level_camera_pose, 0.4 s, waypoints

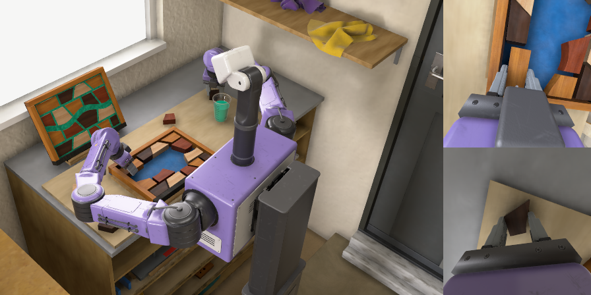R 45 1417 1999, 5 97 22, 98 0 -22, 46. L -267 1413 1498, 29 90 33, 75 0 -66, 41. Base. Camera 1457, 3 65 76, 100 -5 0
R511854750505597522598500478046 L433853625529590533575500434041 B500500500

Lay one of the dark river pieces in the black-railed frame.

R511844750505597522598500478043 L434852625503598518575509435041
